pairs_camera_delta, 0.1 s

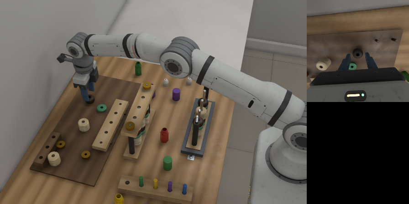R -242 -34 1458, 1 70 72, 27 -69 67, 45. Base. Camera 1082, -1 -69 -72

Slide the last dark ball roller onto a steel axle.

position x=+1 y=+15 z=+15
